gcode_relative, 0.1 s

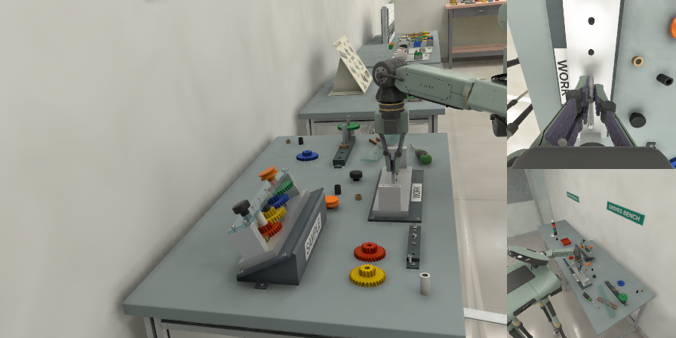R 573 69 89, 0 0 -100, 96 -27 0, 8. Base. Camera 855 1407 568, 6 -95 -32, -99 -3 -11

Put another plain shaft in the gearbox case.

G91 G1 X0.0 Y0.0 Z-1.5 A0.0 B0.0 C0.0 S0.0
